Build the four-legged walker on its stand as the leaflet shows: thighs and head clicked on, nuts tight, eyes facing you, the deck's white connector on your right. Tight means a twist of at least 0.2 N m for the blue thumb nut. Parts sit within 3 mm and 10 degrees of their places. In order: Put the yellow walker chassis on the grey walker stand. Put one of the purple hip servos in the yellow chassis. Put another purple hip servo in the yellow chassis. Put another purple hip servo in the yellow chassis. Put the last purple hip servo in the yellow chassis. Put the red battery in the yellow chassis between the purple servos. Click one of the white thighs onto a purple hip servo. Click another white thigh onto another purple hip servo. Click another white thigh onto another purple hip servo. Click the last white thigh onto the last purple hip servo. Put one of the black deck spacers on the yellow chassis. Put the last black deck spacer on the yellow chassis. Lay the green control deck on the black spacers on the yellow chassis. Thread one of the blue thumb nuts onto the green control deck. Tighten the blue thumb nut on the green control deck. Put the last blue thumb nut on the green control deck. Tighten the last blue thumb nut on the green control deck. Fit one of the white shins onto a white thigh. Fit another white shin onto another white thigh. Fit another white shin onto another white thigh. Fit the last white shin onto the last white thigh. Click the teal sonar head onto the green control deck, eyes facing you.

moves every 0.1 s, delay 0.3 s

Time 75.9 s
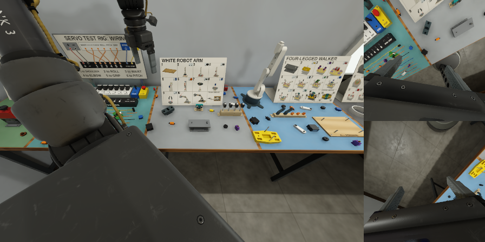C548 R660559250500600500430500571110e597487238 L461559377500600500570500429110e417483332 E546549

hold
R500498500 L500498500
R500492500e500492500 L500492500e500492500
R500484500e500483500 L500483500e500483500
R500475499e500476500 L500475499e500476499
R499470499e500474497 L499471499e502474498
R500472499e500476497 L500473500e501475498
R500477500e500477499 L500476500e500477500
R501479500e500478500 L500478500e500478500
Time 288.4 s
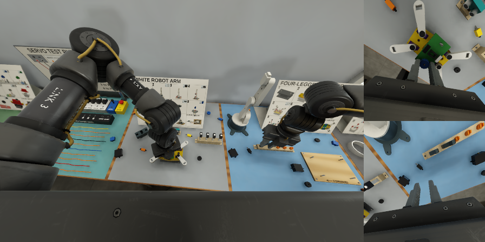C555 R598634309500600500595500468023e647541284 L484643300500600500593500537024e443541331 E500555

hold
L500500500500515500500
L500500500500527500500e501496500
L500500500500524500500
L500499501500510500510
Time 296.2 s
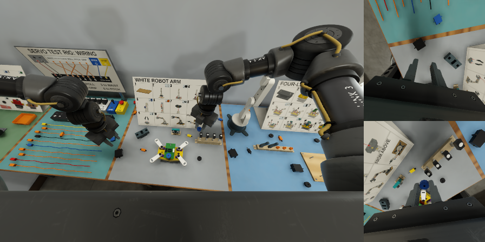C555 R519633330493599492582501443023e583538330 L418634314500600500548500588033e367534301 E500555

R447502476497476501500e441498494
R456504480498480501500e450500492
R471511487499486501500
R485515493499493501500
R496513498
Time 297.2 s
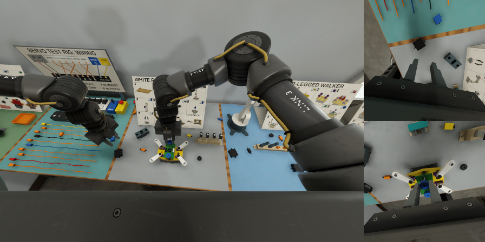C555 R485638315498598483600501494023e541542329 L418634314500600500548500588033e367534301 E500555

hold
R500503500
R500505500500501499500
R500507499
R500508500
R500509500
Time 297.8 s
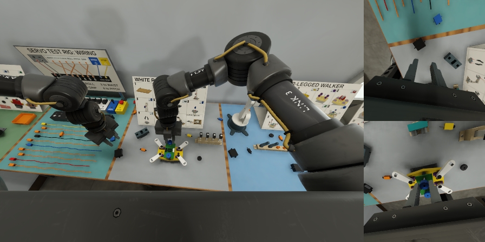C555 R485638315498598483600500494023e541542329 L418634314500600500548500588033e367534301 E500555

R500509500
R500506499
R500503499
hold
hold
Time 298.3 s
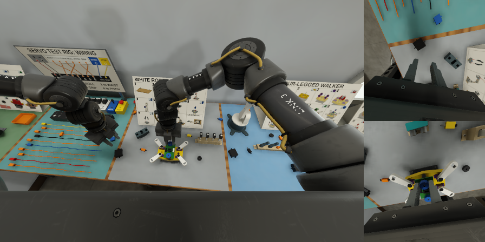C555 R485642315499598483600500493023e540545329 L418634314500600500548500588033e367534301 E500555

R500501500500509501500
R500502500500520501500
R500502500500534501500
R501502500500543500500
R501502500500549500500e521515504
R501502500500551500500
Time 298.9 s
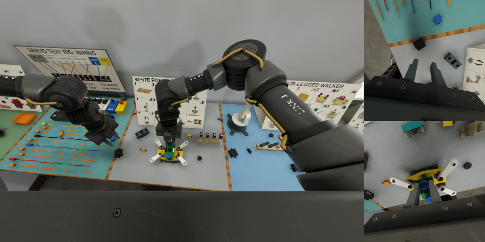C555 R485642315497599483598500481023e542547329 L418634314501600500548500588033e367534301 E500555

R501502500500550500500
R501502500500550501500
R501502500500550501500e506512500
R501502500500551500500
R500502500500551500500
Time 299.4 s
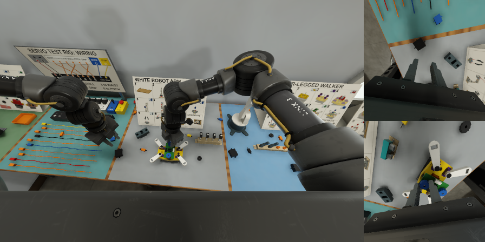C555 R485643315486599491556500417023e551554331 L418634314501600500548500588033e367534301 E500555

R500502499499550500500e490497499
R500502499499550500500e485490499
R500502499500548500500e481489498
R500502499500541500500e482489498
R500502500499531501500 L500500500
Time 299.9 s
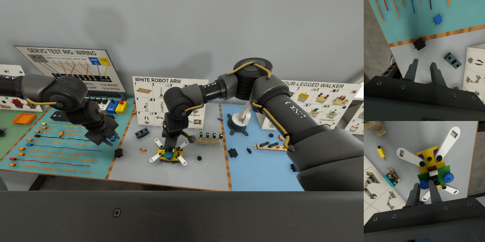C555 R485642315483598505475500403023e551557331 L418634314500600500548500588033e367534301 E500555

R500502500499518500500
hold
hold
hold
R500502500500500501510
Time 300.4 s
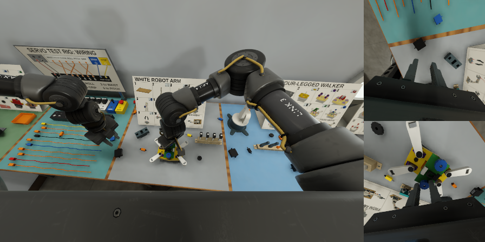C555 R485642315489598514424500435023e544552330 L418633314500600500548500588033e367534301 E500555

R500502500500500501508
hold
hold
hold
hold
R501500500499500499500
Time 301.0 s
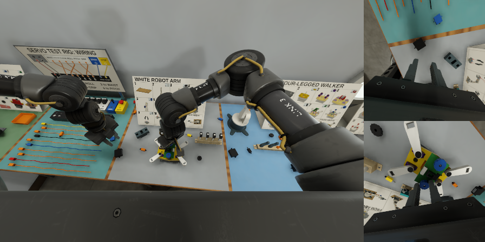C555 R485642315488598514424500436023e544552330 L418633314500600500548500588033e367534301 E500555

R501500500498500498500
R500500500497500497500
R500499500497500497500
R500499500496500497500
R500499500496500496500
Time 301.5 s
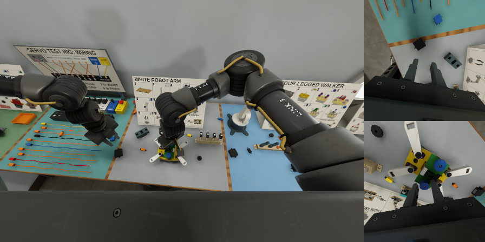C555 R485642315489599512424500436031e544552330 L418633314500600500548500588033e367534301 E500555

R500499500496500496500
R500499500496500496500
R500499500496500497500
R500500500496500497500
R500500500497494498500
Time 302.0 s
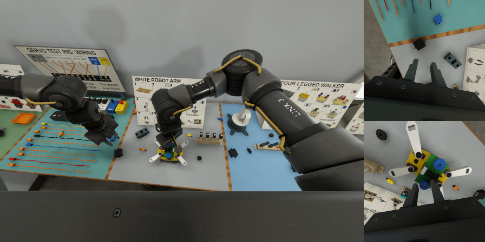C555 R485642315495600506424500435031e541552329 L418633314500600500548500588033e367534301 E500555

R500500500499482498500e494494499
R500500500500465499500
R500500500500450500500e496486499
R500500500500440500500
R501499500500436500500
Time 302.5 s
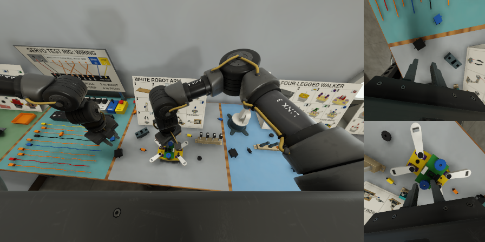C555 R485642315500600500430500428031e539551329 L418633314500600500548500588033e367534301 E500555

R501500500500435500500e495485498
R500500500500435500500
R500500500500435500500
R500500500500435500500e493483496
R500499500500436500500
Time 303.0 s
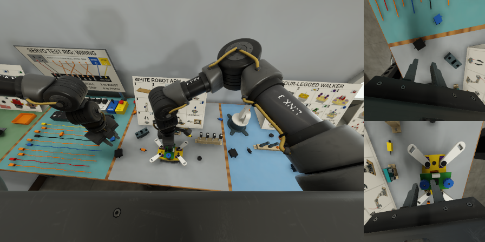C555 R485642315500600500519500402031e537544328 L418634314500600500548500588033e367534301 E500555

R500499500501436500500e497491498
R500499499500435500500
R501500500500435500500e502500501
R500500500500435500500e500499500
R500500500500435500500e501505501
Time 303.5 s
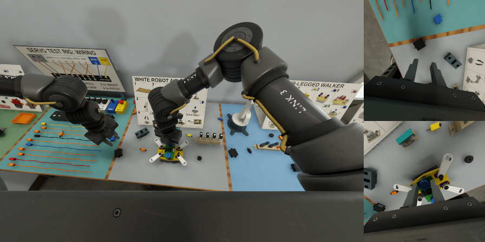C555 R485642315500600500596500473031e534537326 L418633314501600500548500588033e367534301 E500555

R500500500500436500500
R500500500500436500500e500499500
R500500500500435500500e500499500
R500500500500435500500e500500500
R501500500500435500500e500501500
